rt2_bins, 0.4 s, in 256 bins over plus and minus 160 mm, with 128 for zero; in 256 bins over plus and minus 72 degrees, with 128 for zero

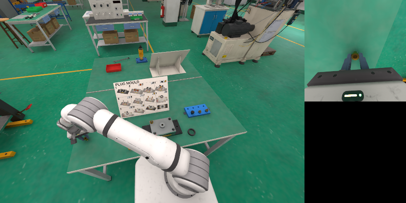R 351 597 830, 0 0 -100, -38 93 0, 24. Base. Camera 1 144 1601, 64 -5 -76, -8 -100 0

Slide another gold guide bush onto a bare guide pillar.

0 131 108 157 128 128 128 253 128 128 128
